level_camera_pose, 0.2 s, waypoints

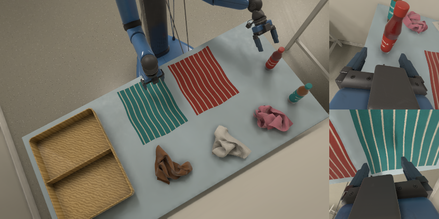R -115 1253 566, 0 100 0, -88 0 -48, 94. L 510 1210 757, 41 55 -73, -87 -2 -50, 94. Base. Camera 1318, -4 95 31, 100 4 0
R471813392500600500412500452094 L627802439541555427413498450094 B500500500

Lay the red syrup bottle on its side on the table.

L627803434544546422413500451094
